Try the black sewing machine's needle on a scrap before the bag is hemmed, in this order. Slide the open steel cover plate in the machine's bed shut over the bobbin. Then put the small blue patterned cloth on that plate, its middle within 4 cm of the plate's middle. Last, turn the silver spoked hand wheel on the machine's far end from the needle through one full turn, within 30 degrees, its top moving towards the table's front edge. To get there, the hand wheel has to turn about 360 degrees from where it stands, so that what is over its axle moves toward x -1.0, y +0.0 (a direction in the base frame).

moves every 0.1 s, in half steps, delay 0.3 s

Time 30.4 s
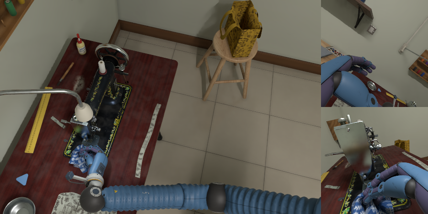C561 R437782357441555559566490575000t513531644i523542643m506545643r490539636e568795317 L490701235472515595596504528116t515527639i523389642m506389642r489389637e554814178

R500500504513508492500t502515499
Rt502513499
Rt502508500i498495498m500497499
R498506502500500498500t502506500i498496498
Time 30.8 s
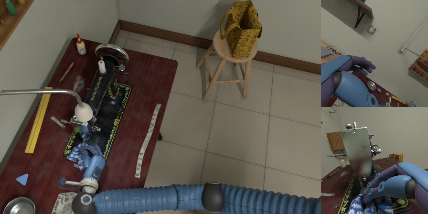C561 R437782358453550573571472565000t513532644i524542643m506546643r490540637e564791316 L490701235472515595596504528116t515527639i523389642m506389642r489389637e554814178

hold
hold
R498506500
hold
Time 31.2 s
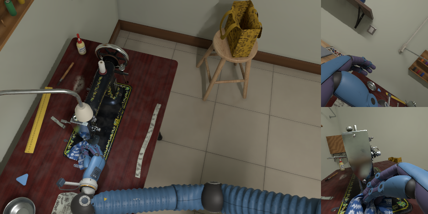C561 R438782359455549575571469563000t514532644i524542643m506545643r490541638e563789316 L491701235472515595596504528116t515527639i523389642m506389642r489389637e555814178

R498504500493502493500t501504500i499499499m500500499r500503500 L500498502
R498500502482506486500t501497500i500509499m500508499r500510500
R496494498478508485500t501491500i501517500m500515499r499522503
R500490498479508487500t501489501i501517500m500515500r500515501 L506492497
R504488499487506492500t500492500i499512500m500509500r500510500
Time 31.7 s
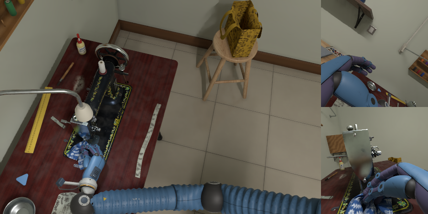C561 R437783359457551574571469563000t514532644i524543643m506546643r490542637e562789315 L490701235472515595596504528116t515527639i523389642m506389642r489389637e555815178

R506490499t500496500i499504500r500504498
Ri499501500r500503499
R502496500r500502500
R498496498
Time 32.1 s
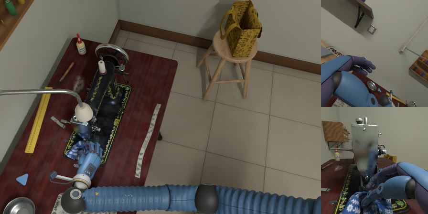C561 R436783358466565568572471563024t515522645i524561642m506562642r490560638e557785313 L490701235472515595596504528116t515527639i523389642m506389642r489389637e554814178

hold
hold
hold
R522484489e509506509
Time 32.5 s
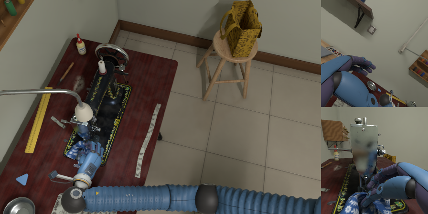C561 R437783358466565568572471564025t515521644i523562642m506562642r490563637e557785313 L490701235472515595596504528116t515527639i523389642m506389642r489389637e554814178

R543468477t500498500i500502500m500502500r500501500
R564454472t500494500i500505500m500505500r500504500
R578444473t500498500i500501500m500501500r500501500e537544492
R590440487500498500500t500497500i500503500m500503500r500503500e544556483
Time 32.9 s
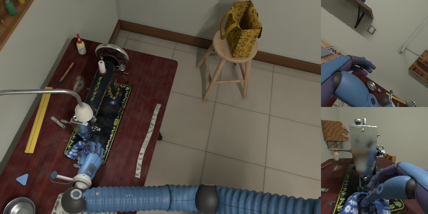C561 R438781357466565568572471564025t515521644i523562642m506562642r490563638e558785313 L490701235472515595596504528116t515527639i523389642m506389642r489389637e554814178

R597440502498496502500e551554492
R597442528498490504500t500494500i500506500m500506500r500506500e560546523
R595446548497484506500t500498500i500501500m500501500r500501500e568540541 L504496500
R589456565497480506500t500496500i500503500m500503500r500503500e569546527
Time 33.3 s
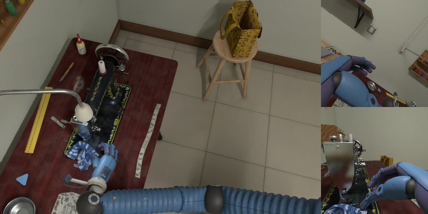C561 R454771352465565567571472565032t515518644i523565642m506565642r490566638e567795314 L490701235472515595596504528116t515527639i523389642m506389642r489389637e554814178

R581460578497476508500e568542518
R572468589497474508500t500495499i500506500m500506500r500506500e564540508
R563472596497472510500t500499500i500502500m500502500r500502500e562532520
R556480602495470509500t500496499i500504499m500504500r500504500e567522543
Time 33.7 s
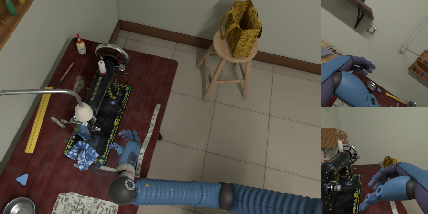C561 R473760361455565560564476573040t515514644i523569642m506569642r490569638e581804320 L490701235472515595596504528116t515527639i523389642m506389642r489389637e554814178

R551480609495470509500t500498500i500501500m500501500r500501500e569510561
R543482610495468511500t500495499i500505500m500504500r500505500e569502563
R537486609495468511500t500492499i500507500m500507500r500507500e569498563
R530488613495466511500t500490499i500510500m500510500r500510500e563492564
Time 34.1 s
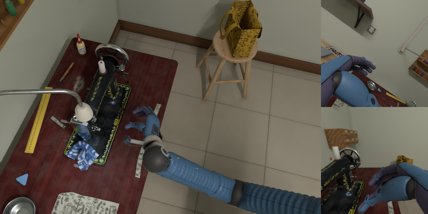C561 R486755381439564546548483586048t515510644i523573642m506573642r489574638e595811325 L490702235472515595596504528116t515527639i523389642m506389642r489389637e554814178

R526490614495466511500t500489498i500510500m500511500r500510500e558486566
R520492615495466511500t500489498i500510500m500511500r500510500e554480565
R514492617495468511500t500490501i500510500m500511500r500511500e546470566
R510494618495470511500t501495501i500511500m500510500r500511500e538462567
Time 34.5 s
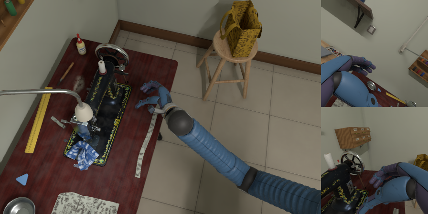C561 R493753405425561527526490596064t515502643i523581642m506581642r489582638e609810339 L490701235472515595596504528116t515527639i523389642m506389642r489389637e554814178

R504498617495470509500t500487498i500511500m500510500r500511500 L500498496
R496498618495472509500t500487497i500511500m500510500r500510500
R488498617495474509500t500486497i500511500m500511500r500510500
R478498614495476509500t500491497i500509500m500509500r500509500
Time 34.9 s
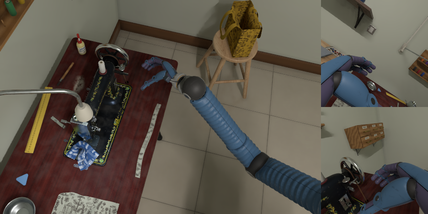C561 R495752429417555505503495600089t515491643i523595642m506595642r489596638e619804354 L490701235472515595596504528116t515527639i523389642m506389642r489389637e554814178

R468498611495480507500m500506500
R457500602497484506500
R449500586498490504500
R452498561
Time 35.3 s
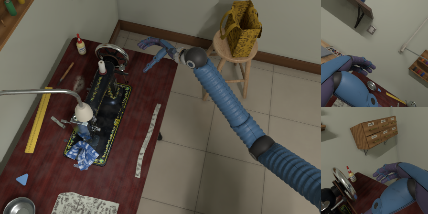C561 R492751453415550485482498598116t515476640i523609642m506608642r489609638e620791368 L490701235472515595596504528116t515527639i523389642m506389642r489389637e554814178

R463498536500500500500
R480498516
hold
L502496498
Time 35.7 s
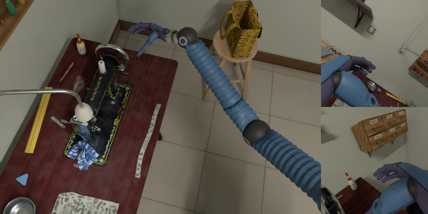C561 R483752471415546476473500596116t515473638i523611642m506611642r489612638e610776376 L490701235472515595596504528116t515527639i523389642m506389642r489389637e554814178

R500496498
R500496498
hold
hold
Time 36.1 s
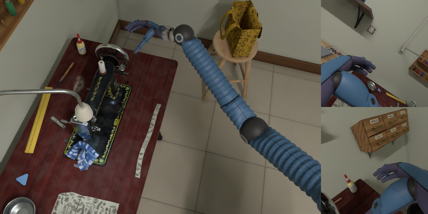C561 R480752474415547477473500596116t515473638i523611642m506611642r489612638e607773377 L490701235472515595596504528116t515527639i523389642m506389642r489389637e554814178

hold
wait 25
R484492496
R464488496
R453486492
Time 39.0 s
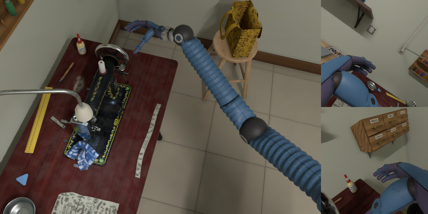C561 R480752474415547477474500596116t515473638i523611642m506611642r489612638e607773377 L490701235472515595596504528116t515527639i523389642m506389642r489389637e554814178

R449488490 L500498496
R455490486
R464492481 L502496496
R476496479
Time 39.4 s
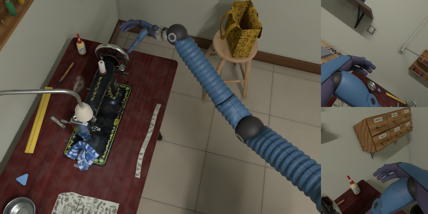C561 R472751473415547477473500596116t515473638i523611642m506611642r489612638e602769376 L490701236472515595596504528116t515527639i523389642m506389642r489389637e554814178

R485498478
R489500478
R490500481
R498504486
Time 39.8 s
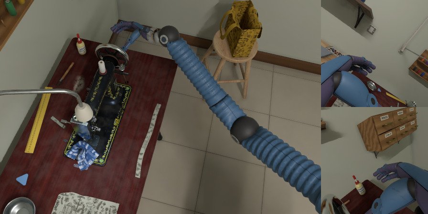C561 R465751470415547477474500596116t515473638i523611642m506611642r489612638e596767374 L490701235472515595596504528116t515527639i523389642m506389642r489389637e554814178

R507508493
R509518495
R504528497t498498499
R498536498t497497499
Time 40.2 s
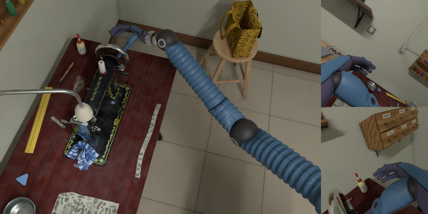C561 R463752467415547477474500596116t516475639i523611642m506611642r489612638e595769373 L490701235472515595596504528116t515527639i523389642m506389642r489389637e554814178

R490540499t496497499
R482534500t496497499
R473526503
R469516504t500499500
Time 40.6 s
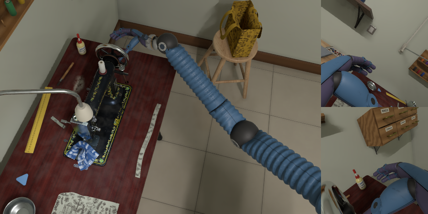C561 R463759467415547476473500596116t517474639i523611642m506611642r489612638e596771372 L490701235472515595596504528116t515527639i523389642m506389642r489389637e554814178

R467510506t501500500
R463500508
R463490508
R465480508t502505503
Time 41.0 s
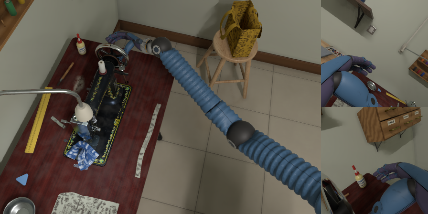C561 R457765468415547476473500596116t514471638i523611642m506611642r489612638e592770371 L490701235472515595596504528116t515527639i523389642m506389642r489389637e554814178

R469472506t502505502
R475462503
R482456502
R492452499
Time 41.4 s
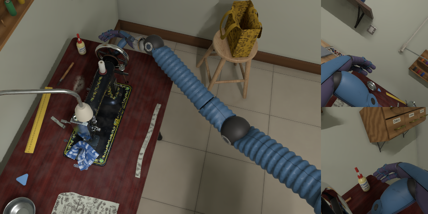C561 R449764471415547476473500596116t514473638i523611642m506611642r489612638e585760371 L490701236472515595596504528116t515527639i523389642m506389642r489389637e554814178

R500452496t503500500
R511454493
R519458492t502498499
R529464490t502495498
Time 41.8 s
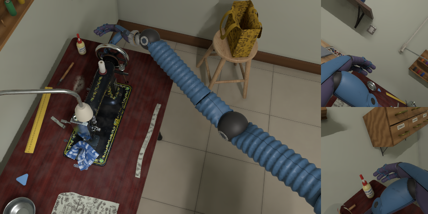C561 R446756472415547476473500596116t515476639i523611642m506611642r489612638e580752371 L490701235472515595596504528116t515527639i523389642m506389642r489389637e554814178

R534468488t501493497
R540478489
R542486487
R542498485t500496498
